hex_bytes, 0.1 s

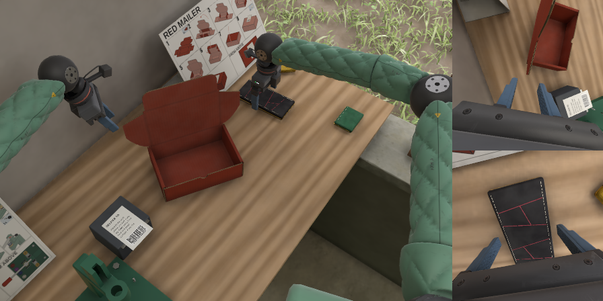R 125 1122 1041, 0 100 0, 57 0 82, 110. L -311 924 766, 37 92 11, 37 -4 -93, 40. Base. Camera 1149, 0 81 59, 100 0 0

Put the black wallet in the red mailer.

8048018348008008000008028057FD800800800A2B800800800
